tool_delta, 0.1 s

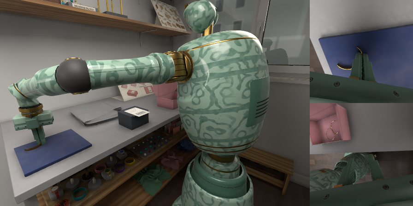R 392 150 1147, -41 90 -14, 55 36 75, 30. L -461 314 514, -1 100 1, 88 0 47, 2. Base. Camera 338, -1 30 95, 100 2 0

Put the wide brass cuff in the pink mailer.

R500500500 L500501483500500500498 B500500500
